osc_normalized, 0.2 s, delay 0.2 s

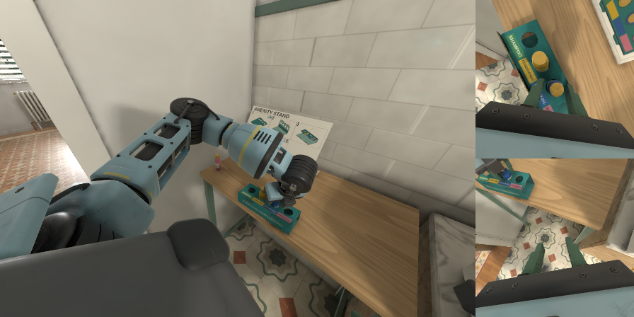R 388 7 130, 41 42 -81, 70 -71 -1, 42. L 508 318 63, 19 39 -90, 90 -44 0, 42. Base. Head 55 32. Camera 170 73 481, 49 69 -53, 82 -58 0

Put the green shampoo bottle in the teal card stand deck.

[0.000, 0.000, 0.000, 0.000, 0.000, 0.000, 0.24, 0.023, 0.081, 0.198, -0.001, 0.000, 0.032, 0.24, 0.000, 0.000, 0.000, 0.000, 0.000]
